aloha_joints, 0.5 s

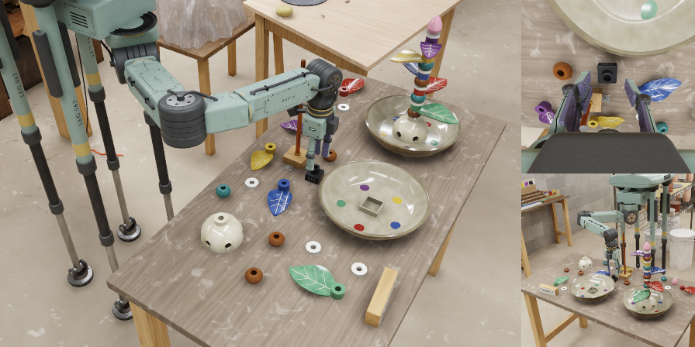R joints 36 98 -91 108 97 -86 67, 683 147 78, 0 0 -100, 7 -100 0, 56. Torso joints 596. Base. Camera 1155 -851 998, -40 63 -67, 84 55 0
[0.635, 1.705, -1.594, 1.884, 1.692, -1.504, 1.170, 0.46, 0.596, 0.000, 0.000, 0.000]

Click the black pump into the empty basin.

[0.625, 1.649, -1.652, 1.883, 1.621, -1.466, 1.187, 0.46, 0.596, 0.000, 0.000, 0.000]
